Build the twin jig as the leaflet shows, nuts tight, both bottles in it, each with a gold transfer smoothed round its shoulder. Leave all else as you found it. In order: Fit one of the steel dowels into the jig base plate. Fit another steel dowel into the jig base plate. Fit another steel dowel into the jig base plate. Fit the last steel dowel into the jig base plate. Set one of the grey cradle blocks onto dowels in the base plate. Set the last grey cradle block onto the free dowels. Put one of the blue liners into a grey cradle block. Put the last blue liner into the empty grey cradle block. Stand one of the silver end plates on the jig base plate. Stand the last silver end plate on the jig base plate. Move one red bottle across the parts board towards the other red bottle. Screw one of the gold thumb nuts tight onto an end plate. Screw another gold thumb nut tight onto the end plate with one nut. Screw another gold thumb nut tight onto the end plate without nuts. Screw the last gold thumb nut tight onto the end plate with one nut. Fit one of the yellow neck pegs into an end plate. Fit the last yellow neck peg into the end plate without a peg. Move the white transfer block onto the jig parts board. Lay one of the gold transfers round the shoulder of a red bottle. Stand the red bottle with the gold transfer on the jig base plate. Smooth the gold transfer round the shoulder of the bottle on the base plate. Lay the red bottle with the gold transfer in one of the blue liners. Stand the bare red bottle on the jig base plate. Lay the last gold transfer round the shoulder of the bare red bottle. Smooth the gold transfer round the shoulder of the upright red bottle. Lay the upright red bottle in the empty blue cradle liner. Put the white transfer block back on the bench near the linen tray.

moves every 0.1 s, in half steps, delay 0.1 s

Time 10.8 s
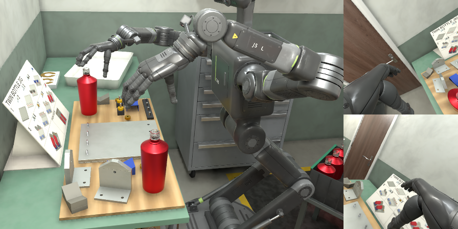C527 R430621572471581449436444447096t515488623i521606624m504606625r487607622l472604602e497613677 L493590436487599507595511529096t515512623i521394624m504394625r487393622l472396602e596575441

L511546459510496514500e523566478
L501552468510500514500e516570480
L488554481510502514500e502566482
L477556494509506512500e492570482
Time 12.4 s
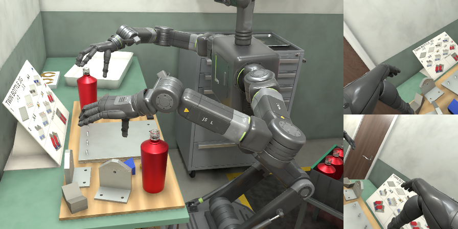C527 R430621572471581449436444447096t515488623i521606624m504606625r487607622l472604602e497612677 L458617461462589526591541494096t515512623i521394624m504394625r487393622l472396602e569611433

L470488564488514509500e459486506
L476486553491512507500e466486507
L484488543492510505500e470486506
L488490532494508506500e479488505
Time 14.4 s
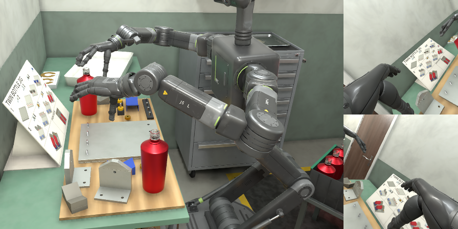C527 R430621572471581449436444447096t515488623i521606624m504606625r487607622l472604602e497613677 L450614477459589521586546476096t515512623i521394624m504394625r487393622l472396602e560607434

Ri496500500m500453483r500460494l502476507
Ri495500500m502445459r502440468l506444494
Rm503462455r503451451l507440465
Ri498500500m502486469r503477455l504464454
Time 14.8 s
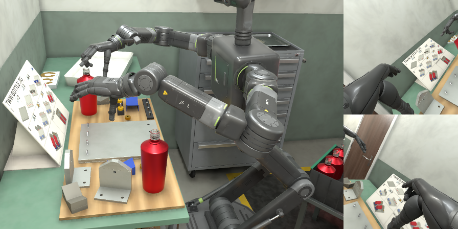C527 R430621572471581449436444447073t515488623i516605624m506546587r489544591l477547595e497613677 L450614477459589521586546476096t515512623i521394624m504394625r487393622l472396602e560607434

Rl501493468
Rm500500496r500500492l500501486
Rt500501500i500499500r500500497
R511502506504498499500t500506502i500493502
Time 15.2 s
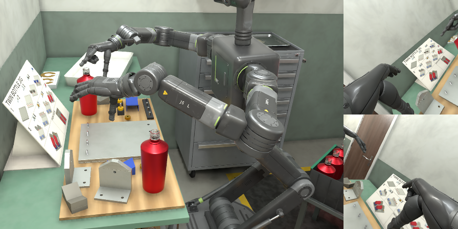C527 R430621572471581449436444447071t515488623i515605624m506544575r490540567l478539561e497613677 L450614477459589521586546476096t515512623i521394624m504394625r487393622l472396602e560607434

R521510512506492500500t500511501i500488501
R539526521511486498500t500515501i500485501
R555546531518480498500i500489500
R564558536522476497500t500510500i500489500
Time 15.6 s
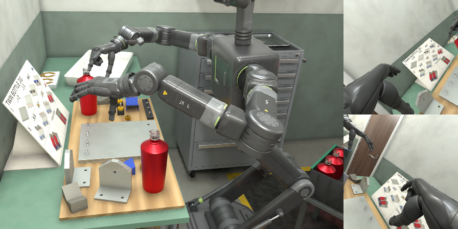C527 R438627576476586454441450437048t515503625i515589626m506544575r490540566l479539560e501612682 L450614477459589521586546476096t515512623i521394624m504394625r487393622l472396602e560607434

R567564537523474496500t500511500i500488500
R568562535523472496500t500512500i500489500
R570564536523472496500t500510500i500488500
R570564536523474496500t500509500i500488500
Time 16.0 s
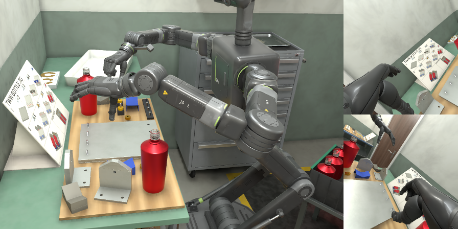C527 R452641584486593465454463419028t515516625i515575626m506544575r490540566l479539560e508613688 L450614477459589521586546476096t515512623i521394624m504394625r487393622l472396602e560607434

R569564538523474496500t500509500i500492500
R567564537523474496500t500510500i500494500
R568564535523474496500t501508498i501490497m500500499r500501499l500501499
R568564535525472496500t500501500i500499500m500499500
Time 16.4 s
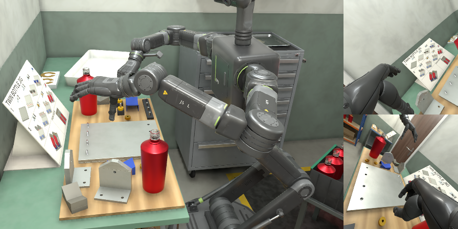C527 R467656593494598480470479407012t516527624i516563625m506544574r490540566l478539560e514615692 L450614477459589521586546476096t515512623i521394624m504394625r487393622l472396602e560607434

R568564535523472496500t500502500i500499500
R569562533523474496500t502523493i503480493m500500498r500500499l501500499e517498511
R565560532522476497500t499502500i499501500m500501500r500500501l501500500
R547550523516482497500t499496501
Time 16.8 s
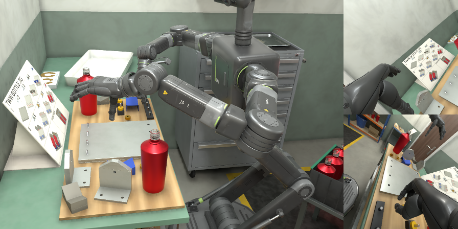C527 R481669600499600496488495401000t516539622i517552622m506544573r490540565l479539559e519615695 L450614477459589521586546476096t515512623i521394624m504394625r487393622l472396602e560607434

R527540514510490497500m500500501
R509524505
R504512501
R502504501
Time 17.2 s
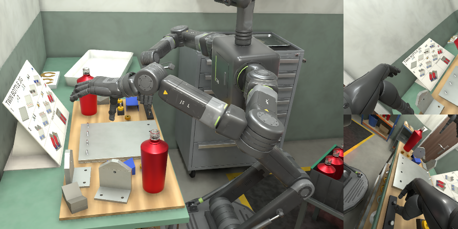C527 R485676602500600500492500400009t515530624i515564625m506544574r490541566l479539559e519616695 L450614477459589521586546476096t515512623i521394624m504394625r487393622l472396602e560607434

hold
hold
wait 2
R502510501500498500500
R502520501
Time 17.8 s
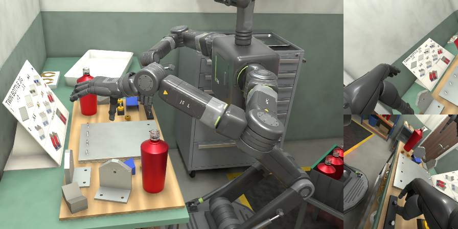C527 R485677602500600500493500400010t515529624i515564625m506544574r490541566l479539559e519617695 L450614477459589521586546476096t515512623i521394624m504394625r487393622l472396602e560607434

R502522501
R500518500
hold
R502502501
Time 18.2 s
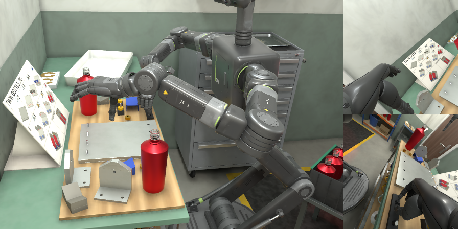C527 R485681602500600500493500400010t515529624i515564625m506544574r490541566l479539559e518618694 L450614477459589521586546476096t515512623i521394624m504394625r487393622l472396602e560607434

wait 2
Rt500503500i500498500
Rt500505500i500496500
Rt500505500
Rt500504500i500496500
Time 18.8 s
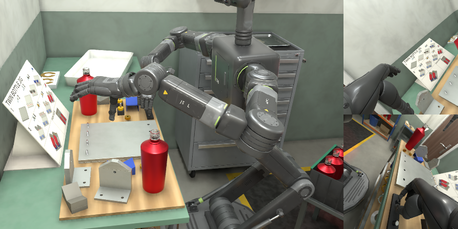C527 R485681602500600500493500400004t515533624i516561625m506544574r490541566l479539559e519618694 L450614477459589521586546476096t515512623i521394624m504394625r487393622l472396602e560607434

Rt500504500i500496500
Rt500504500i501496500
Rt500501500i500498500
Rt501505498i501494498m500500499r500500499
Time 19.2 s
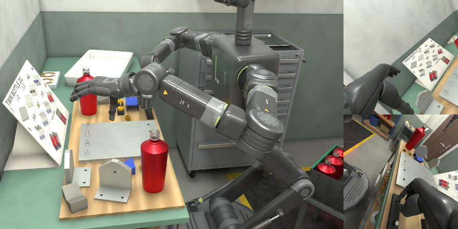C527 R485681602500600500493500400000t515536625i516558626m506544574r490541566l479539559e519618694 L450614477459589521586546476096t515512623i521394624m504394625r487393622l472396602e560607434

R499500502t501511496i502489496m500500497r500500497l500500497
Rt502515494i503485494
Rt501515495m500500497r500500497
Rm500500497r500500497l500500498
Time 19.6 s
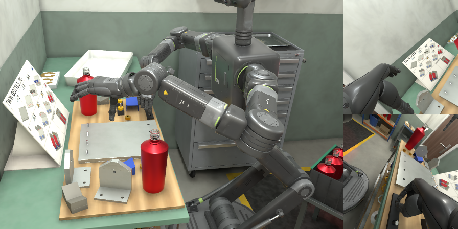C527 R485681603500600500493500400000t516537624i517557625m506544571r490540563l479540557e519618694 L450614477459589521586546476096t515512623i521394624m504394625r487393622l472396602e560607434

R502498501m500500497l501501498
Rm500500497r500500497l501501498
Rm500500497r500500497l500501498
R502496501
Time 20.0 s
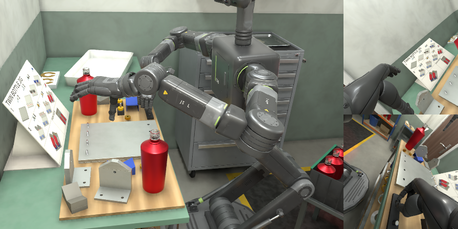C527 R485681603500600500493500400000t515537624i517557625m507544567r491540560l479541554e519618694 L450614477459589521586546476096t515512623i521394624m504394625r487393622l472396602e560607434

R501478498m500500497r499501497l500500498
R501458492502498501500
R505456462500488500500t502514495m500501497l500501498
R510464425500476500500
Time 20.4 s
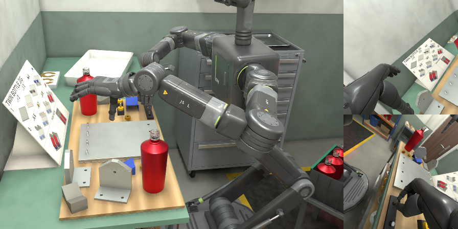C527 R485674599500600500496500400000t515537624i517557625m507544564r490541557l479541552e516617693 L450614477459589521586546476096t515512623i521394624m504394625r487393622l472396602e560607434

R512470402500470500500r500501499e410510431
R512472391500466500500e404504418
R514476390500466500500
R515478388500466500500
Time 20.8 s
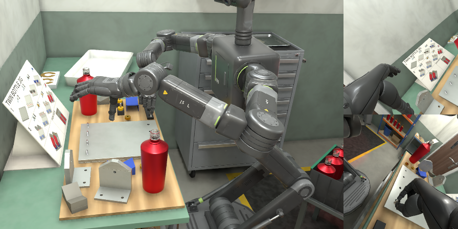C527 R488669577500600500520500402000t515537624i517557625m507545563r490542556l478542551e496619676 L450614477459589521586546476096t515512623i521394624m504394625r487393622l472396602e560607434

R515488388500466500500
R515498388498466499500
R516508391497466501500e450514380
R516514391497466501500e460512375
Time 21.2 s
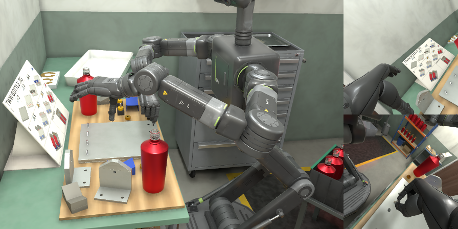C527 R491669553500600500544500410000t515537624i517557625m507545563r490542556l478542551e483622651 L450614477459589521586546476096t515512623i521394624m504394625r487393622l472396602e560607434

R515516395499466502500
R515516401500468500500
R510514425498476499500
R506512455497486501500t503515495r500501499
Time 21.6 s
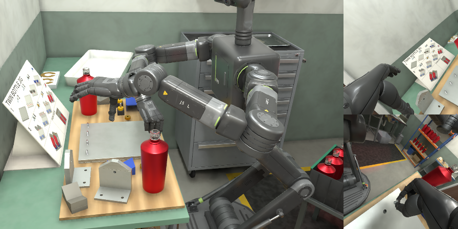C527 R493672532501600501563500423000t515537624i517557625m507545563r490542556l478542551e479625626 L450614476459589521586546476096t515512623i521394624m504394625r487393622l472396602e560607434

R503508480
R503502492499498502500
hold
hold
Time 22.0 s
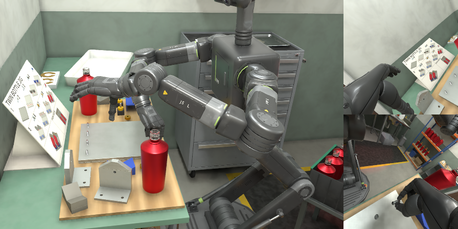C527 R494674529500600500566501424000t516537624i517557625m507545563r490543556l478542551e479626623 L450614477459589521586546476096t515512623i521394624m504394625r487393622l472396602e560607435

hold
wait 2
R501508503498500499500
R501518503499500497500
R501520503
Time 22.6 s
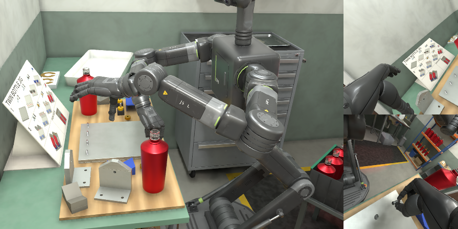C527 R494676529500600500565500424000t516537624i517557625m507545563r490543556l478542551e479628623 L450614477459589521586546476096t515512623i521394624m504394625r487393622l472396602e560607434

R502512501
R504506501
hold
R501498503
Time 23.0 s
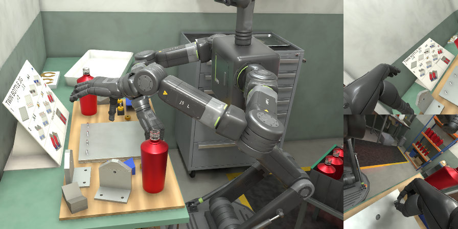C527 R494678529501600500565499424000t516537624i517557625m507545563r490543556l478542551e480629623 L450614477459589521586546476096t515512623i521394624m504394625r487393622l472396602e560607434

hold
hold
R501504503
R501510503
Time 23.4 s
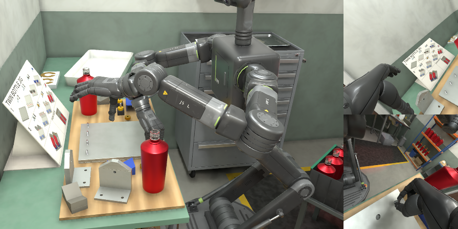C527 R494678529501600500565499424000t516537624i517557625m507545563r490543556l478542551e480629623 L450614477459589521586546476096t515512623i521394624m504394625r487393622l472396602e560607435

R501508503
R501502503
hold
hold
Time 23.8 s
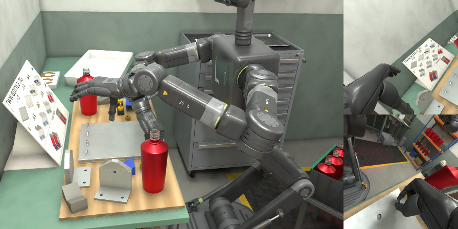C527 R494680529501600500565499424000t516537624i517557625m507545563r490543556l478542551e480630623 L450614477459589521586546476096t515512623i521394624m504394625r487393622l472396602e560607434

Rt502511496i501489496
R502496501t501504499i500496499
R502494501t500499500i500501500
R501492503t500499500e496490499
